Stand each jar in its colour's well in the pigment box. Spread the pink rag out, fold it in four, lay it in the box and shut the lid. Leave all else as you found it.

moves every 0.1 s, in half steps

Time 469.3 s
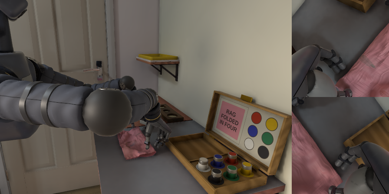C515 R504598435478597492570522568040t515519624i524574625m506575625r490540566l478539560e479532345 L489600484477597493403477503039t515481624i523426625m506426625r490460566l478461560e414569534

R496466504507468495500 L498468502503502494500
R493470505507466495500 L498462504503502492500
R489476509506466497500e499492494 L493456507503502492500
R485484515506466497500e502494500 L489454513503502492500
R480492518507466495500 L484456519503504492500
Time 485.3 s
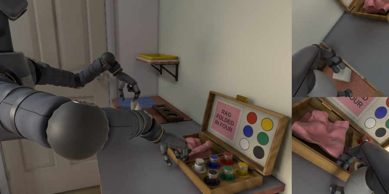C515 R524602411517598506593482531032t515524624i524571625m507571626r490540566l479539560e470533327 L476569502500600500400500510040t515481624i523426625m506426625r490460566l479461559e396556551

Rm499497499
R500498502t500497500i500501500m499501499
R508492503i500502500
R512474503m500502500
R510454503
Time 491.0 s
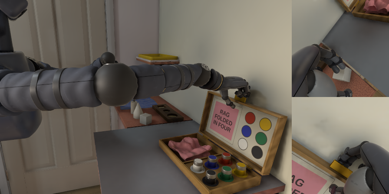C515 R582552431549585519580448530034t515523624i524571625m506571625r490540566l479539560e481521357 L476569502500600500400500510040t515481624i523426625m506426625r490460566l479461559e396556551

R459482484493500515500t500503500i500498500m500498500
R444478477490498521500t501509498i499495499m500495499r500500498l500500498e487460465
R434484474492500519500t501515496i499492498m500493498r500500497e484462456
R430490472495500514500t500497501i500501500m500501500r500500501l500500501
R428502472500500504500t499492502r500500502
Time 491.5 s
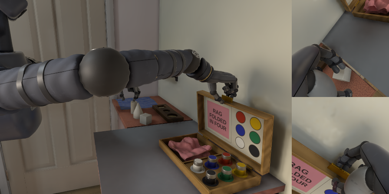C515 R566549424535593513587463533017t516534622i523566624m506566624r490540564l479539558e477513347 L476569502500600500400500510040t515481624i523426625m506426625r490460566l479461559e396556551

R430510472503500494500
R434520472506500482500
R438528474510500473500
R440534477513500469500
R442536479515498467500e473558443
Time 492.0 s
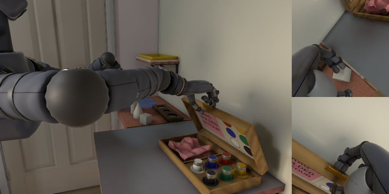C515 R548554417552583519578445529031t515524624i524570625m506570625r490540566l479539560e470522327 L476569502500600500400500510040t515481624i523426625m506426625r490460566l479461559e396556551

R447538481513498465500e476558456
R451540484513500467500e477560466 Le500502500
R457540484513500471500e480556476
R465540487510500475500
R469542489508498481500
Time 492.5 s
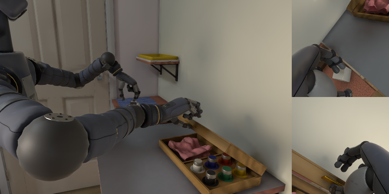C515 R536564413573562528559422522032t515523624i524570625m506570625r490540566l479539560e464537318 L476569502500600500400500510040t515481624i523426625m506426625r490460566l479461559e396556551

R469544489505498484500t500502500
R473544490503500490500
R479546492
R483548492498500502500e498512502
R484550495498500504500
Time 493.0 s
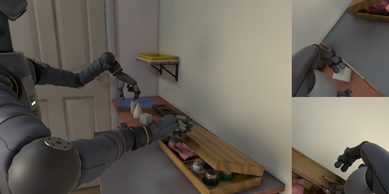C515 R529577411577557529553418520032t515523625i524570625m506570625r490540566l479539560e461545317 L476569502500600500400500510040t515481624i523426625m506426625r490460566l479461559e396556551

R490546495497500506500
R492546497497500510500
R494538497497500508500t501503499
R496532500497500506500
R498526500497500506500
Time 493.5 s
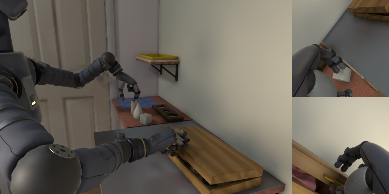C515 R527588410573562528558421522031t515524624i524570625m506570625r490540566l479539560e461548317 L476569502500600500400500510040t515481624i523426625m506426625r490460566l479461559e396556551

R498526500497500506500
R498524500497500506500t500501500
R500520500
R500512500500500502500
Rt500508499i500497500m500497500r500500499l500500498
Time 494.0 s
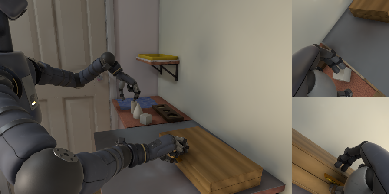C515 R527594410571565527561424523032t515523624i524570625m506570625r490540566l479539560e461550318 L476569502500600500400500510040t515481624i523426625m506426625r490460566l479461559e396556551

Rt501513498i499494499m500494499r500500497
Rt501515497i499492499m500492498l501500497
Rt501511498i499495499m500494498r500500497
Rt500507498i500497499m500496498r500500497l501501497
Rt500504499i500498499m500497499r500500497
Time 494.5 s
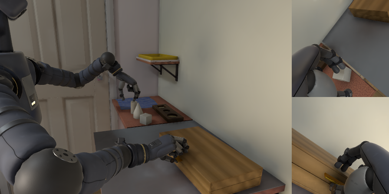C515 R526594410571565527561424523030t515525624i523569625m506571625r490540562l479539556e461550318 L476569502500600500400500510040t515481624i523426625m506426625r490460566l479461559e396556551

Rt500502499i500499499r500500497l500500498
R500500500t500501500i500499500m500499500r500500499
Rt500501500i500499500m500500501r500500502l500500501e504494502
Rt500499500i500501500m500502500r500500502l500500502
Rt500498500i500503500m500503500
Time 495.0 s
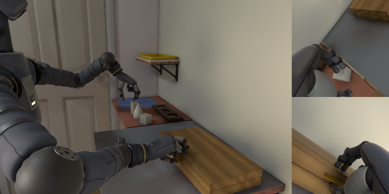C515 R526594410571565527561424523032t515524624i524570625m506571625r490540562l479540556e461549318 L476569502500600500400500510040t515481624i523426625m506426625r490460566l479461559e396556551

Rt500497500m500503500
Rt500498500
Rm500499500
Rt500499500i500501500m500499500r500500501l500500501
R494498497498500502500t500491500i500509500m500507500r500500502l500500502
R483498492497500506500m500509500
R463492485497500510500m500507500r500500502
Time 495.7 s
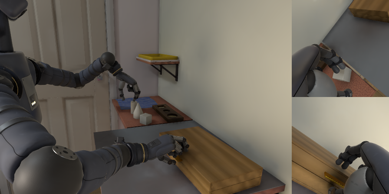C515 R525594409569567527563426524049t515515624i524579625m506579625r490540564l478540558e461549317 L476569502500600500400500510040t515481624i523426625m506426625r490460566l479461559e396556551

R444480477493500515500t500492500i500507500m500508500l500500501
R436460474492500521500i500506500r500500502
R436438476492500523500t500495500e469448459
R440428477490500523500e469444463
R444428479490500523500
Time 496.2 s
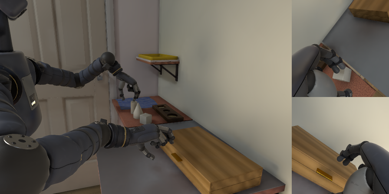C515 R508582402556580521575441528065t515507624i524587625m506587625r490540566l478540559e453538307 L476569502500600500400500510040t515481624i523426625m506426625r490460566l479461559e396556551

R453442482492500519500l501499501
R467462487495500514500
R482480494497500508500
R494492499
hold
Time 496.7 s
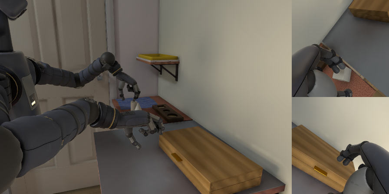C515 R500573399546587518581450531065t515507624i524587625m506587625r491540566l479539560e448533303 L476569502500600500400500510040t515481624i523426625m506426625r490460566l479461559e396556551

hold
hold
hold
hold
hold
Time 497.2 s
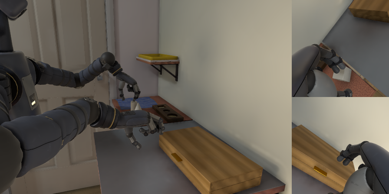C515 R500573399546587518581450531065t515507624i524587625m506587625r491540566l479539560e448533303 L476569502500600500400500510040t515481624i523426625m506426625r490460566l479461559e396556551

hold
hold
hold
hold
hold
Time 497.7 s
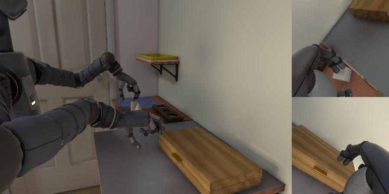C515 R500573399546587518581450531065t515507624i524587625m506587625r491540566l479539560e448533303 L476569502500600500400500510040t515481624i523426625m506426625r490460566l479461559e396556551

done
